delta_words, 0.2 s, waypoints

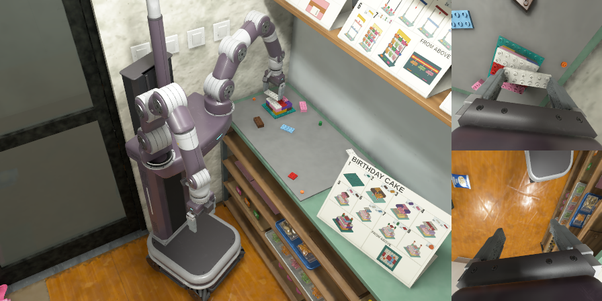R -106 1265 929, 0 100 0, 61 0 79, 94. L 218 1314 1741, -1 100 1, -69 -1 72, 88. Base. Camera 2231, -1 70 71, 100 2 0

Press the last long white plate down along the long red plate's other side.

R right 0 tipaway 0 L right 43 down 2 cw 11 close 11
